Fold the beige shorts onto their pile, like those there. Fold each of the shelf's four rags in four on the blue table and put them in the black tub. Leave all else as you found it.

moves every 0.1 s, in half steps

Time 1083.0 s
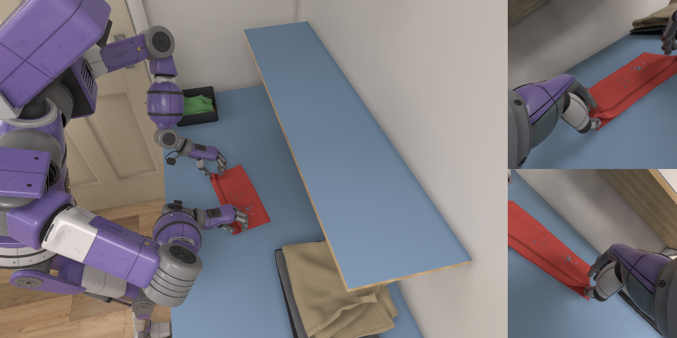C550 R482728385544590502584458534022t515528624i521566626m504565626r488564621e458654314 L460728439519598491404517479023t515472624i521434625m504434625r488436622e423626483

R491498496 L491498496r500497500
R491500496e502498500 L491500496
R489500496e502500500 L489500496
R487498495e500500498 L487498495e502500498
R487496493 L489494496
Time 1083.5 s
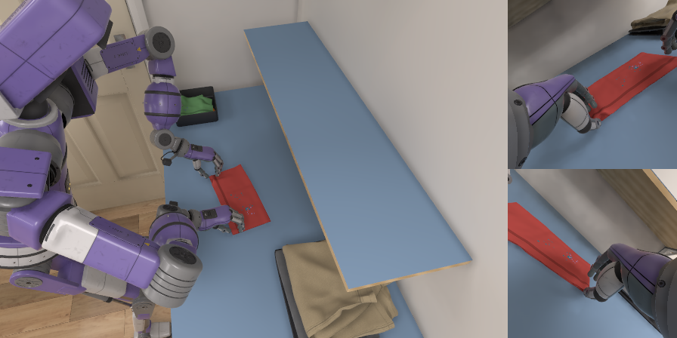C550 R479728383544590502584458534022t515528624i521566625m504565625r487566622e458654314 L457727438519598490404517479023t515472624i521434625m504434625r488434622e423627484

R491490496 L491490494
R493484497 L491484496e485498514
R494476497 L494478499e475496524
R496472499 L496474499e473494525
R498482500 L498482500
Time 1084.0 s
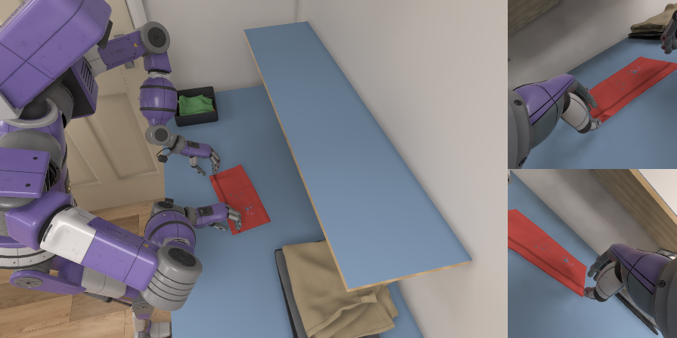C550 R477722383544590502584458534022t515528624i521566625m504565625r487566622e459652312 L455722437519598490404517479023t515472624i521434625m504434625r488434622e419626487

hold
hold
hold
L498500498
L494502497499498504500
L493504495500496508500
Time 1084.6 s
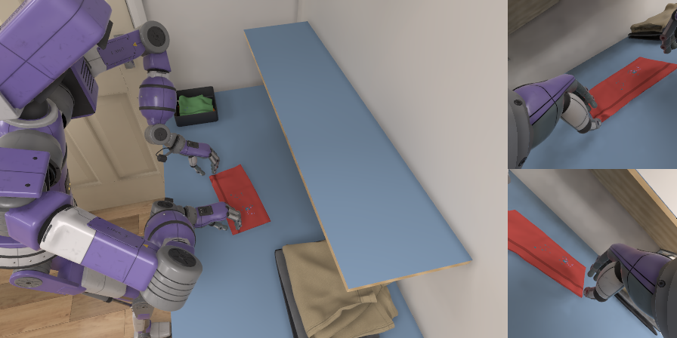C550 R477722383544590502584458534022t515528624i521566625m504565625r487566622e459652311 L454722437517598491404515478023t515472624i521434625m504434625r488434622e418625488

L491506492502496511500
L491508492504496511500
L493512493504494513500e510504492
L497514495503494515500e505508493
L498516498501494514500
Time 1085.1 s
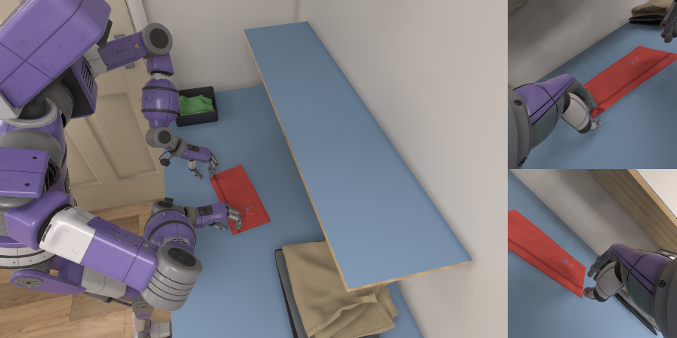C550 R477722383544590502584458534022t515528624i521566625m504565625r487566622e459652312 L452725435506600494404504474023t515472624i521434625m504434625r488434622e421626485

L502516498502494511500
L504514499500496508500
L508512501501496506500
L511508504
L513504507500500502500
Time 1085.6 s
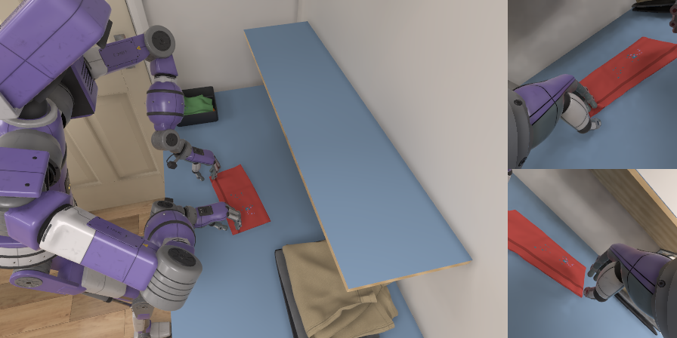C550 R477722383544590502584458534022t515528624i521566625m504565625r487566622e459652312 L454729435500600495404499470023t515472624i521434625m504434625r488434622e424627483

L515502509
L515502509
L515502509
L515500507
L513498507
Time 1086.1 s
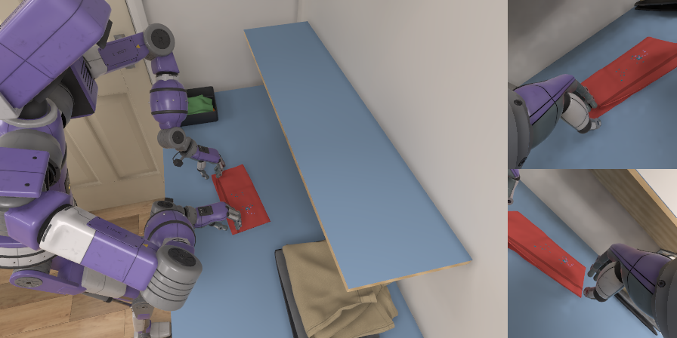C550 R477722383544590502584458534022t515528624i521566625m504565625r487566622e459652312 L458729438500600494404498471023t515472624i521434625m504434625r488434622e424625483

L511492504e492500509
L507486503e488498512
L504484503e493492507
L506482501e495488505
L504484501e497488504
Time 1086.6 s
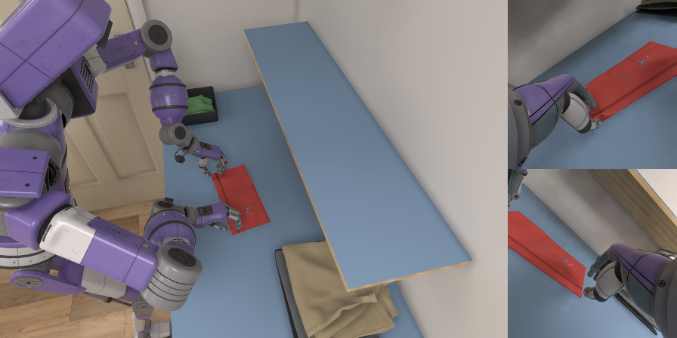C550 R477722383544590502584458534022t515528624i521566625m504565625r487566622e459652311 L460725438500600494404498471023t515472624i521434625m504434625r488434622e422624485

L502482500
L500484500
L502484502
L502484502
L502486500
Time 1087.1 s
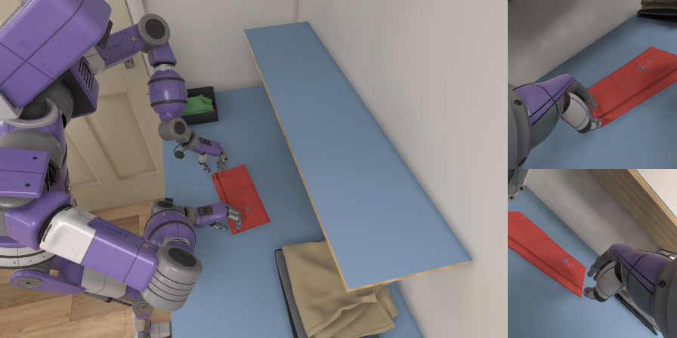C550 R477722383544590502584458534022t515528624i521566625m504565625r487566622e459652311 L460720439500600494404498471023t515472624i521434625m504434625r488434622e421620486

L500488500
L500492500
L500496500
hold
hold
R500496500500494502500t500498500i500502500m500503500r500503500 L500494502t500503500i500496500m500496500r500496500
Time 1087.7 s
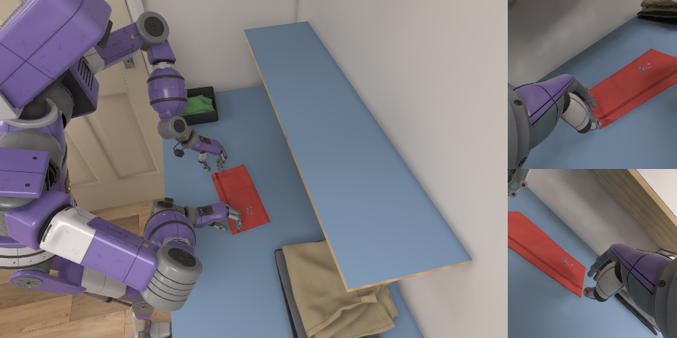C550 R477722383544590502584458534022t515528624i521566625m504565625r487566622e459652311 L460719439500600494404498471023t515472624i521434625m504434625r488434622e421619486

R502492500498488502500t500496500i500503500m500504500r500504500 L497490506500504500500
R502490500495480503500t500497500i500503500e499480473 L494486509500508500500i500497500m500497500
R502488500495476505500e495478462 L492482513502508500500
R504486499493472507500e497470463 L492478513502510498500
R504488499493470507500e495470462 L492478513500510500500
